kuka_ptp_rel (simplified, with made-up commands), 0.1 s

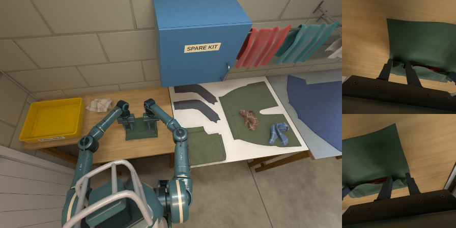R joints 87 10 -93 48 -78 100 -142, 538 -97 39, -33 0 -94, 0 -100 0, 36. L joints 84 7 -86 45 95 -104 39, 536 77 40, -34 1 -94, 0 -100 -1, 36. Torso joints 324. Base. Camera 51 -163 1080, 48 -7 -87, -10 -99 2

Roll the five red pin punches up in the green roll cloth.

R: PTP_REL {A1 0.67, A2 1.82, A3 -0.17, A4 3.90, A5 -1.80, A6 -2.87, A7 1.81}
L: PTP_REL {A1 0.41, A2 1.65, A3 -0.01, A4 3.66, A5 -1.51, A6 2.02, A7 1.69}
